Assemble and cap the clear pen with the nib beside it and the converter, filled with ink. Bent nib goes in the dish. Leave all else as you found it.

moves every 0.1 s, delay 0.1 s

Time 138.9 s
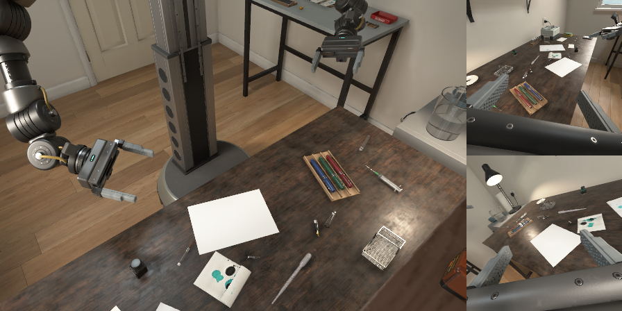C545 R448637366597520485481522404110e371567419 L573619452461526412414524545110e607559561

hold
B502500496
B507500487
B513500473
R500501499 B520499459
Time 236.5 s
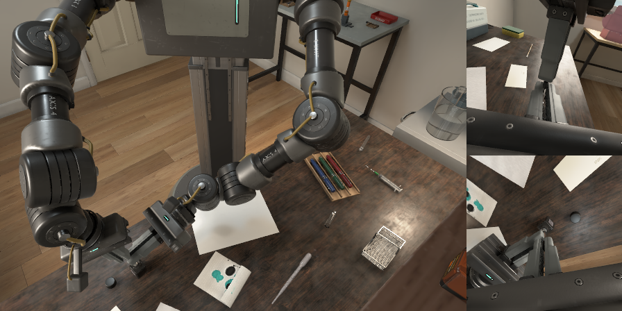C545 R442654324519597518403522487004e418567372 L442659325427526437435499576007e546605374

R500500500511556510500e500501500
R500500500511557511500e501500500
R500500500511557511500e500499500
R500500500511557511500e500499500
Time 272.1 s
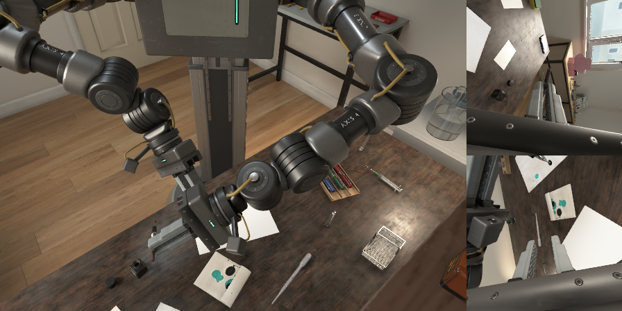C545 R483635344548572451439568540025e392556375 L466628316413541471455411510007e577581369

L520511518535495502500e512495503
L519511519535494501500
L519513521535494499500
L520514522535493498500
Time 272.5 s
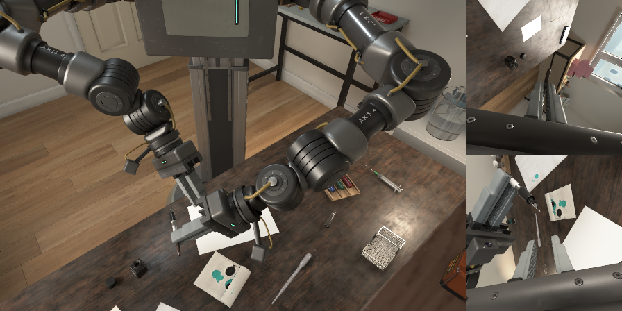C545 R483635344548572451439568540025e392556375 L474633324415550487457418463007e582580370

L520514523534493497500
L520515525533492496500
L518514525530492495500
L517514524527493494500
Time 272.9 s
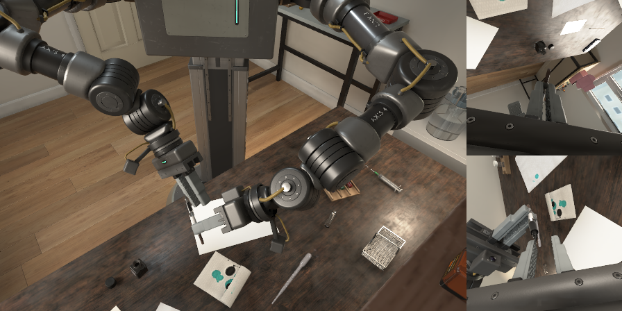C545 R483635344548572451439568540025e392556375 L482639333418558503460446426007e586581372

L514512520520495495500
L511509515514496496500e504498501
L506506509508498498500
hold
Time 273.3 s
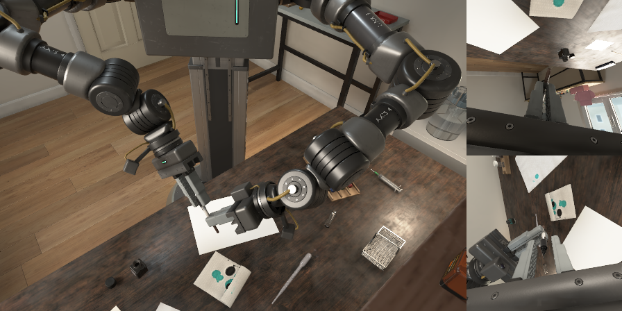C545 R483635344548572451439568540025e392556375 L487642340421561511462466414007e587581373

hold
hold
R500500500500500500475
hold
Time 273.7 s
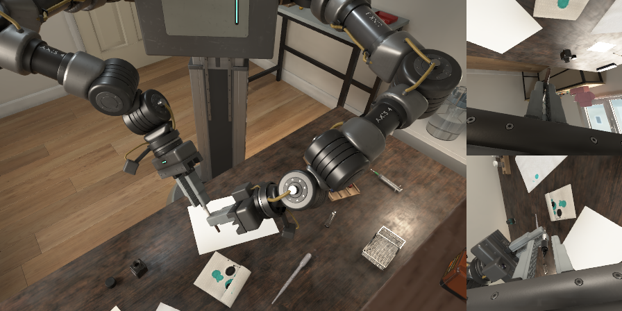C545 R483635344548572451439568540024e392556375 L487643340421561512462467414007e587581373

hold
hold
hold
hold
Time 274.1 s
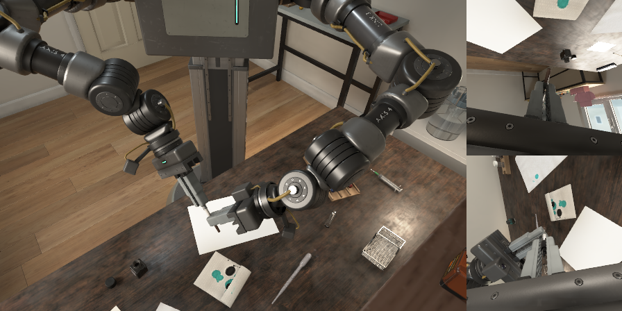C545 R483635344548572451439568540009e392556375 L487643340421561512462467414007e587581373

L500500501500500500517
hold
hold
hold
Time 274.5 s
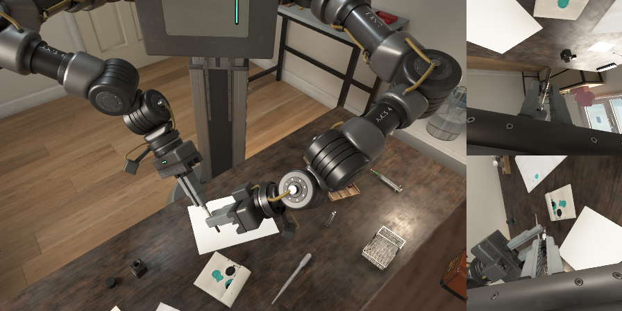C545 R483635344548572451439568540009e392556375 L487643340421561512462467414024e587581373

hold
hold
hold
hold
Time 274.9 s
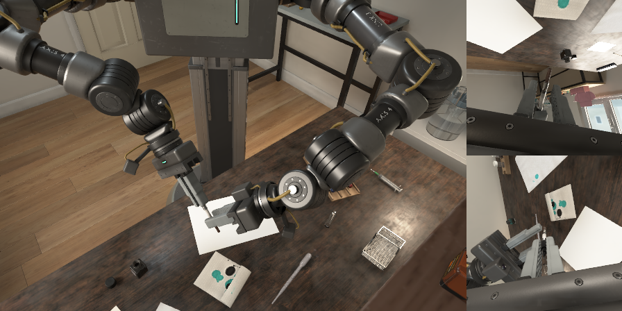C545 R483635344548572451439568540009e392556375 L487643340421561512462467414024e587581373

L510492499
L518484496500499499500
L517480488498498497500
L506483481496496495500
